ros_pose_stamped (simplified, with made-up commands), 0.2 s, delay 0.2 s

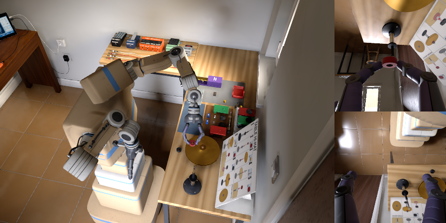R 247 -244 333, 0 0 -100, 0 100 0, 126, tips 0 -74 146, 0 74 147. L 463 -10 236, 13 -65 -75, 98 19 0, 26, tips 0 20 146, 0 -22 147. Base. Camera 572 -845 1467, -18 62 -76, 97 25 -2
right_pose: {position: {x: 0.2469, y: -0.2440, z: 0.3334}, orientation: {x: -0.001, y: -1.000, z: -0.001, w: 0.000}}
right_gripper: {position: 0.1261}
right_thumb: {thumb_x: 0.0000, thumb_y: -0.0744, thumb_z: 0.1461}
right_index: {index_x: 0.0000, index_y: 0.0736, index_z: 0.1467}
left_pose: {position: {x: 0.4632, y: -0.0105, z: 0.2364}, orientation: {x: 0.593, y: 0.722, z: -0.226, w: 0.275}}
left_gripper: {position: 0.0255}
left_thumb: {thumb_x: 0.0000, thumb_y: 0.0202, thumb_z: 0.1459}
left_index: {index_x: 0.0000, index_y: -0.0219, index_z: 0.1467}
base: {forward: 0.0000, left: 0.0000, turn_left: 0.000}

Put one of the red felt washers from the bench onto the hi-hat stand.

right_pose: {position: {x: 0.2469, y: -0.2448, z: 0.3332}, orientation: {x: -0.001, y: -1.000, z: -0.001, w: 0.000}}
left_pose: {position: {x: 0.4882, y: -0.1009, z: 0.2466}, orientation: {x: 0.557, y: 0.750, z: -0.209, w: 0.289}}
left_gripper: {position: 0.0111}
left_thumb: {thumb_x: 0.0000, thumb_y: 0.0165, thumb_z: 0.1450}
left_index: {index_x: 0.0000, index_y: -0.0172, index_z: 0.1450}
base: {forward: 0.0000, left: -0.0001, turn_left: 0.000}
